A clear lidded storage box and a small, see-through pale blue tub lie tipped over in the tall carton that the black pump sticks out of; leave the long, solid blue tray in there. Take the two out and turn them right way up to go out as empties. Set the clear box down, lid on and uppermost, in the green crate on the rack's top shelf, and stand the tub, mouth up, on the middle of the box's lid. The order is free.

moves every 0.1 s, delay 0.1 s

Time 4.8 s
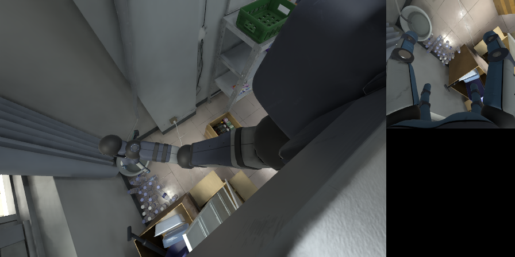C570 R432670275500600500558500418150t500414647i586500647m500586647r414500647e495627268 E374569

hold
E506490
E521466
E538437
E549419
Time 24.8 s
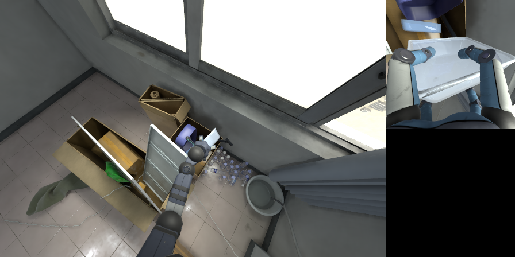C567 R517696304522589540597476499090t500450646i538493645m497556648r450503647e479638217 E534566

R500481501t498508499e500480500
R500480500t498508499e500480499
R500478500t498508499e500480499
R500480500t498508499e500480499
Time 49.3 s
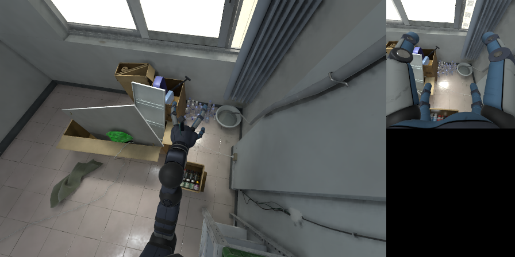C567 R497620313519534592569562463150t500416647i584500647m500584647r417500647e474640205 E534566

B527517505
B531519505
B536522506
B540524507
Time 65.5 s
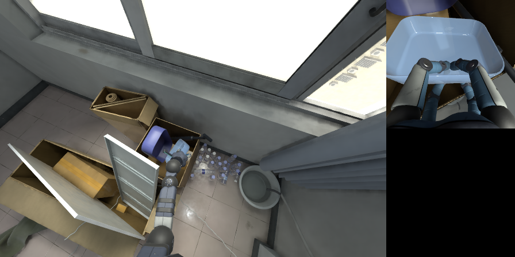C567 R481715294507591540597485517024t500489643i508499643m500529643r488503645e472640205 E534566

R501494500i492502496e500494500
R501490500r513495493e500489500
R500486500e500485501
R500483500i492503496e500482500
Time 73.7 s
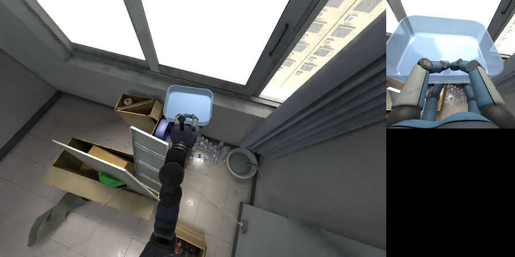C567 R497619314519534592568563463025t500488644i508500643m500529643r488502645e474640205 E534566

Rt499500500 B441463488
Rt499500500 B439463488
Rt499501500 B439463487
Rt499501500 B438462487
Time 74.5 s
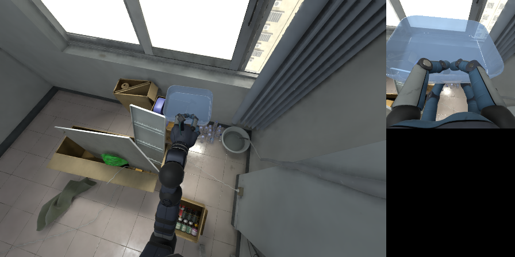C567 R497620314519534592568563463025t500488644i508500643m500529643r488502645e474640205 E534566

Rt499501499 B443465488
Rt499501500 B445466488
Rt499501500 B447467489
Rt499501500 B449469490
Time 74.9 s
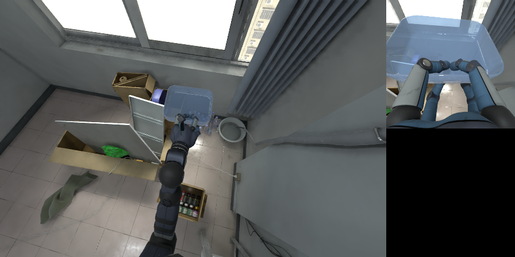C567 R497620314519534592568563463025t500488644i508500643m500529643r488502645e474640205 E534566

Rt499501500 B452471491
Rt499501500 B456473491
Rt499501499i495507497 B460475492
Rt499501499 B464477492
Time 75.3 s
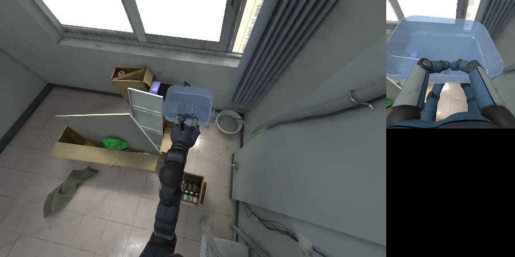C567 R497620313519534592568563463025t500488644i508500643m500529643r488502645e474640205 E534566

Rt499501499 B467479493
Rt499501500 B471482494
Rt499501500 B476485495
Rt499501500 B481488496
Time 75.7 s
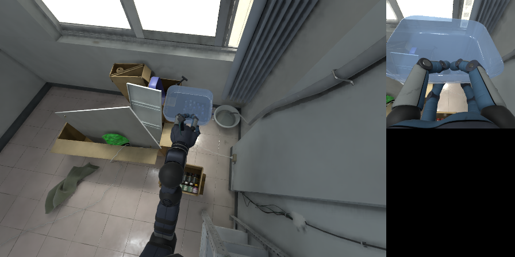C567 R497620313519534592568563463025t500488644i508500643m500529643r488502645e474640205 E534566

Rt499501499 B485491497
Rt499501499 B490494498
Rt499501499 B495497499
Rt499501500 B498498500
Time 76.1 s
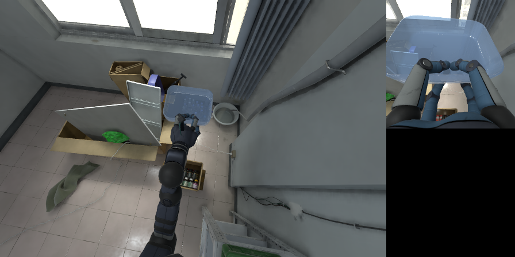C567 R497620313519534592568563463024t500488643i508500643m500529643r488502645e474640205 E534566

Rt499501500 B496496499
Rt499501500 B492492498
Rt499501500 B488488497
Rt499501499 B485484497
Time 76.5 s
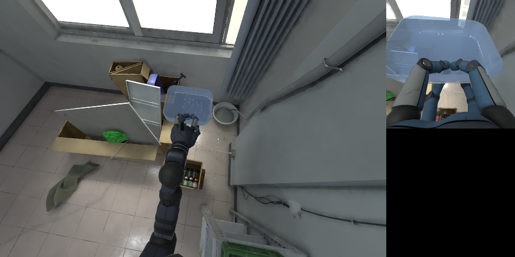C567 R497619314519534592568563463025t500488644i508500643m500529643r488502645e474640205 E534566

Rt499501499 B481480496
Rt499501499 B477476495
Rt499501500 B473472494
Rt499501500 B470469493
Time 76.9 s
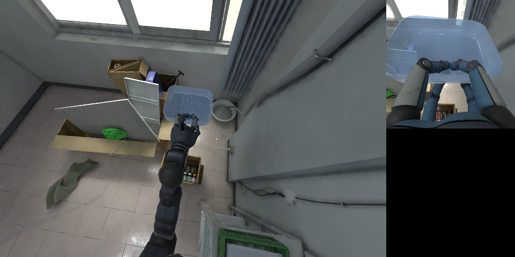C567 R497619314519534592568563463024t500488643i508500643m500529643r488502645e475640203 E534566

Rt499501500 B467466492
Rt499501500 B464464492
Rt499501499 B462461492
Rt499501499 B459458491
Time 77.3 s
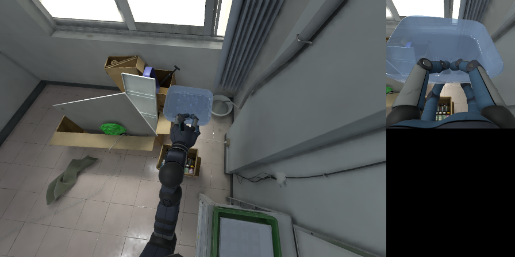C567 R497620314519534592568563463025t500488644i508500643m500529643r488502645e474640205 E534566

Rt499501499 B457456490
Rt499501500 B455454490
Rt499501500 B453452489
Rt499501500 B452450489
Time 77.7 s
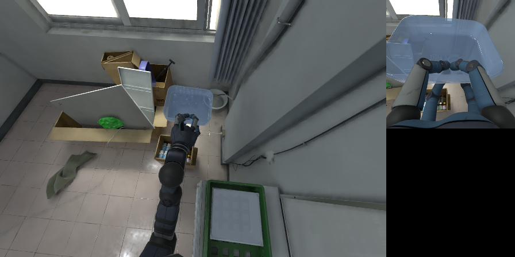C567 R497619314519534592568563463025t500488643i508500643m500529643r488502645e474640205 E534566

Rt499501499 B451449489
Rt499501499 B450449489
Rt499501500 B449449488
Rt499501500 B449449488
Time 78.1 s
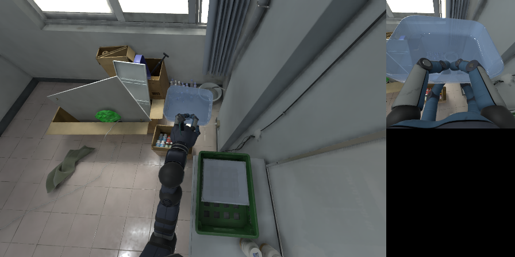C567 R497620314519534592568563463024t500488643i508500643m500529643r488502645e474640205 E534566

Rt499501500 B450448489
Rt499501499 B450449489
Rt499501499 B451450489
Rt499501500 B452451489
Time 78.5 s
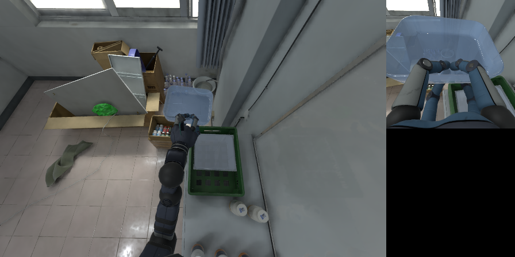C567 R497620314519534592568563463025t500488644i508500643m500529643r488502645e474640205 E534566

Rt499501500 B453452489
Rt499501500 B455454490
Rt499501499 B457456491
Rt499501499 B460458491
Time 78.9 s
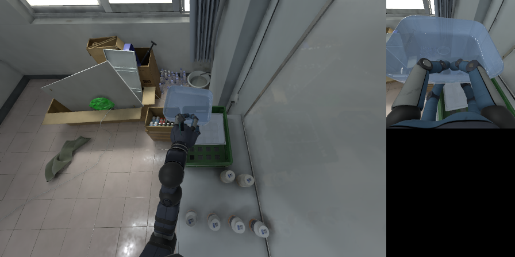C567 R497620313519534592568563463025t500488644i508500643m500529643r488502645e474640205 E534566

Rt499501499 B462461491
Rt499501500 B465464492
R500500500t499501500 B468467493
Rt499501500 B471470493
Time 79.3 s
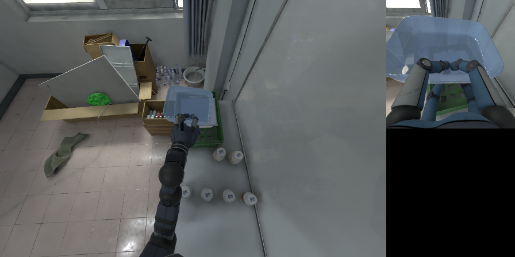C567 R497620313519534592568563463025t500488643i508500643m500529643r488502645e474640205 E534566

Rt499501500 B474473494
Rt499501500 B478477495
Rt499501499 B481481496
Rt499501499 B485485496
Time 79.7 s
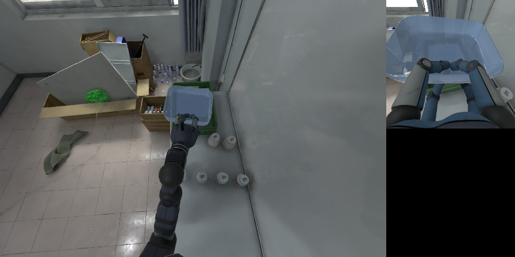C567 R497620313519534592569563463025t500488644i508500643m500529643r488502645e474640205 E534566

Rt499501499 B489489497
Rt499501500 B493493499
Rt499501500
Rt499501500
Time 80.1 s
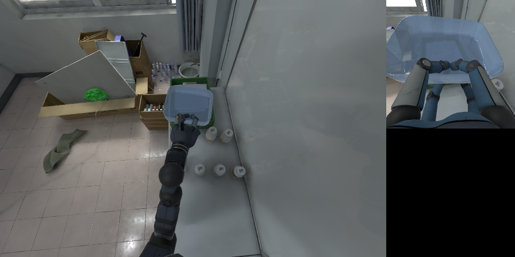C567 R497620313519534592568563463025t500488643i508500643m500529643r488502645e474640205 E534566

Rt499501500
Rt499501499i495507498
Rt499501499
Rt499501499
Rt499501500
Rt499501500
Rt499501500
Rt499501499
R500500501t499501499
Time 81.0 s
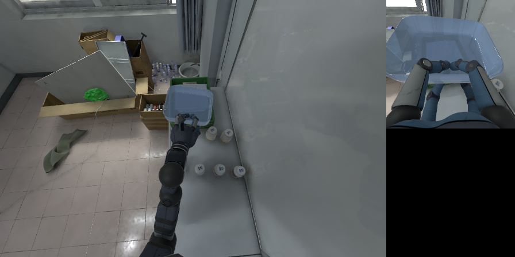C567 R497620314519534592568563463025t500488644i508500643m500529643r488502645e474640205 E534566

R501503516496498500500t499501499
R503508535492496500500t499501500
R505510546490496500500t499501500
R504511546489495500500t499501500
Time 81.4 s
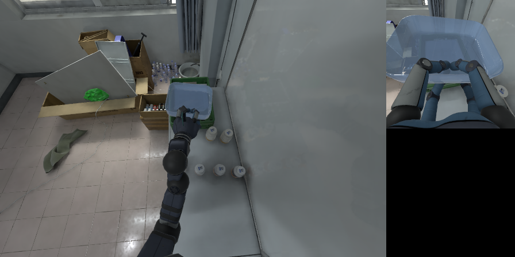C567 R498622324516541590570559460025t500488644i508500643m500529643r488502645e477638213 E534566

R503510546489495500500t499501499
R505511546489495500500t499501499
R502513544490495500500t499501499
R503514540491496500500t499501500
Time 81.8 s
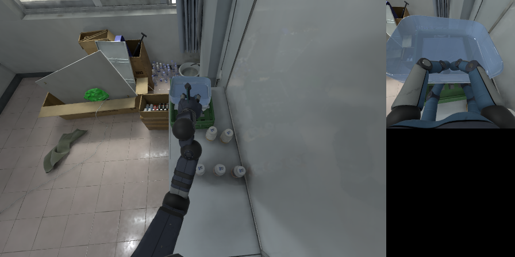C567 R500627344510555583573552456025t500488643i508500643m500529643r488502645e485628235 E534566

R501517533492497500500t499501500
R501519528494498499500t499501500
R500522522495499500500t499501500i495507497
R500523516497499500500t499501499
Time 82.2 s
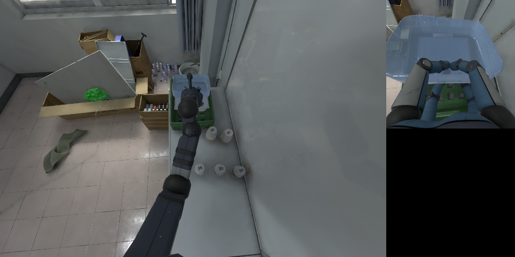C567 R501635358507565576575547454025t500488644i508500643m500529643r488502645e487619248 E534566

R500522512498500500500t499501499
R500520509498500500500t499501499
R500515506498500499500t499501500
R500512503t499501500
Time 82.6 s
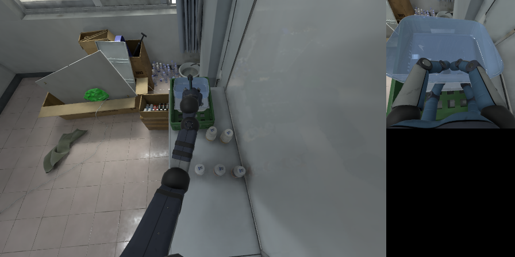C567 R501644362506567574575546452025t500488643i508500643m500529643r488502645e486615252 E534566

R499507502t499501500
R500502500500500500500t499501499
Rt499501499
Rt499501500
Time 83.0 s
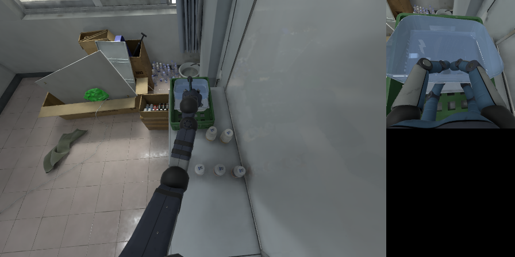C567 R501647363507568573575544452025t500488643i508500643m500529643r488502645e485615253 E534566

R500500501t499501500i496506498r513494492
R500501501i498502499r506497497
R500501500t500500499i501500500r499500500
R500501499501500500500t500499500m500501500
Rr499499500
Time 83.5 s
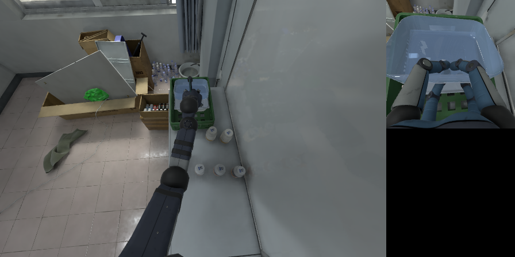C567 R501648363507568573575544452025t500488644i508500643m500529643r487503645e485615253 E534566

R500500500500501501500t500498500i502500500m500502500
R500499501499501502500t500497500i503500500m500503500r498499499
R500498501499501503500t500491501i509500501m500508501r492498500
R501497502498502503500t500486502i517500502m500513502r483498500
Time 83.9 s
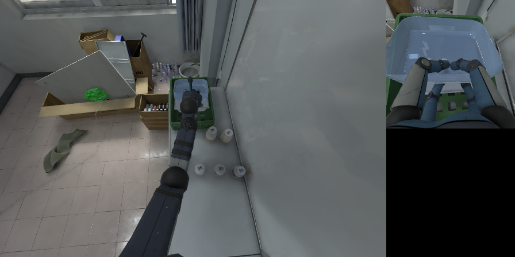C567 R501648363506568573574545451029t500486644i510500643m500530643r485503645e486614253 E534566

R501497502498502503500t500483502i521500503m500516503r477497500
R501497502498501503500t500484502i520500503m500517503r475497500
R501498501498501503500t500488501i515500501m500513501r478497499
R501497501498501503500r490499500
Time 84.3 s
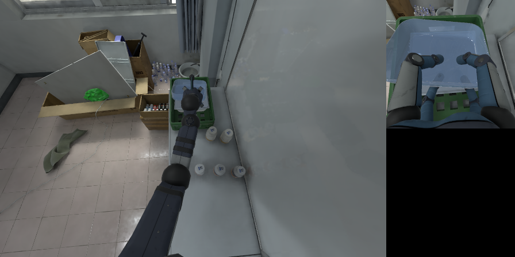C567 R501647364505571571571547448063t500468646i530500646m500546646r463500645e487612255 E534566

R500499499498500502500i505500500r502500501
R500499498498500501500m500501500r508501501
R500501497498499501500t500499500r509501501
R501501497m500499500r507501500
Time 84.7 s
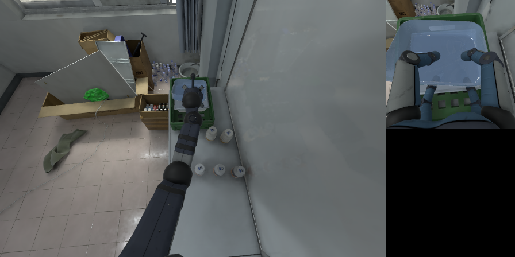C567 R501646364503573569569548446077t500461646i539500646m500554646r456499646e488610256 E534566

R500501496498498501500m500498500r505501500
R499501496497498501500m500497500
R501501495497499500500m500497500
R500503493496499500500m500497500
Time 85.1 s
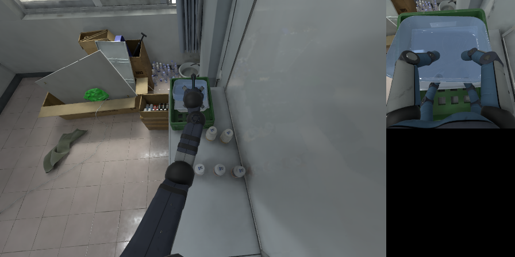C567 R501646362501575567570547446076t500460646i539500646m500553646r462501646e490609256 E534566

R500503493496499500500m500497500r500499500
R500501493497499500500m500496500r499499501
R500501491497500500500m500496500
R500501490m500496500
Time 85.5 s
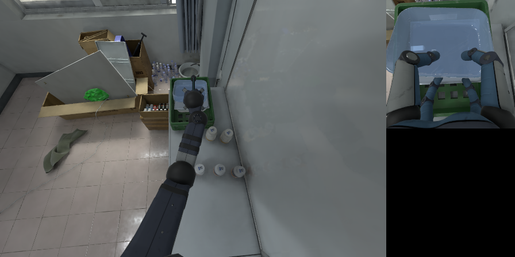C567 R501647359500578563571544445073t500460646i539500646m500549646r462500647e491609256 E534566

R499498489500499500500m500497500r499499500
R500494489502499500500m500497500
R501488490506500501500m500497500r499500499
R500483490510500501500m500497500
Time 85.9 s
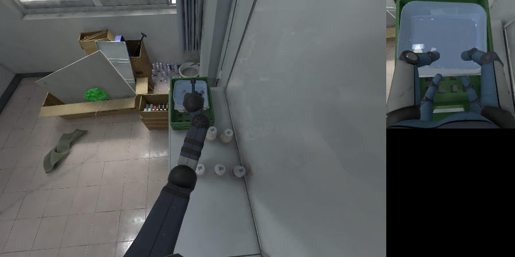C567 R501646354500578563571544445069t500460646i539500646m500545646r461500647e492612253 E534566

R500476489513500500500m500497500
R499471489515500500500m500497500
R497471486516501500500m500496500
R495474481516502498500m500497500
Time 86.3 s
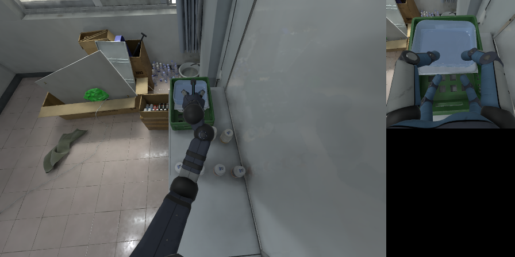C567 R501635349500565576571554454066t500460646i539500646m500542646r461500646e493620245 E534566

R492479472515504497500
R490484464513506497500
R492488456511507497500
R495489452509507497500
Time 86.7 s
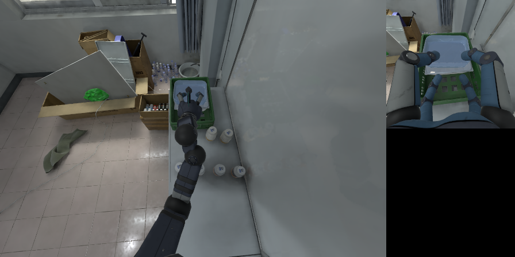C567 R498625338507546588571560463063t500460646i539500646m500540646r461500646e485631229 E534566

R499490450508507498500
R501490452506506499500
R502494468503504499500
R502498488
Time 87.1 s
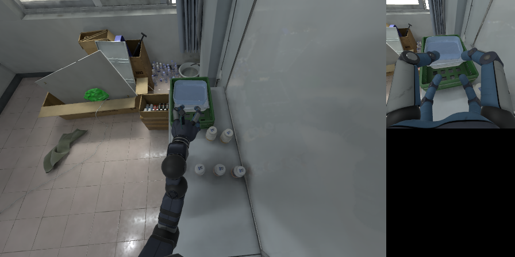C567 R496620317517535592569563463063t500460646i539500646m500539646r461500646e476640208 E534566

hold
R502500500500501500500
hold
hold
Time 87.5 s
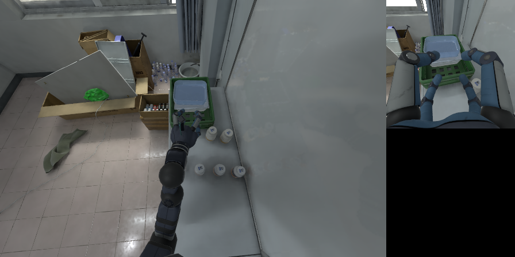C567 R497620313519535592569563463063t500460646i539500646m500539646r461500646e474640205 E534566

hold
hold
hold
hold
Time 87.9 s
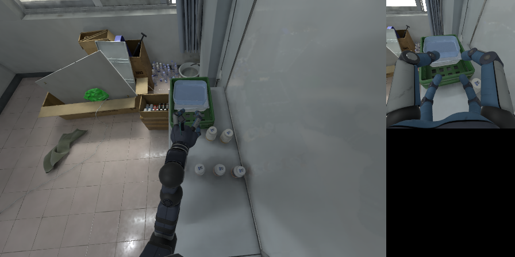C567 R497620313519535592568563462063t500460646i539500646m500539646r461500646e474640205 E534566

hold
hold
hold
hold
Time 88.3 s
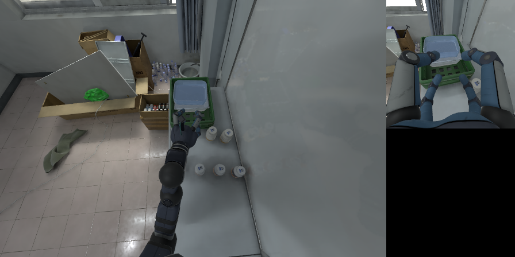C567 R497620313519535592568563462063t500460646i539500646m500539646r461500646e474640205 E534566

done
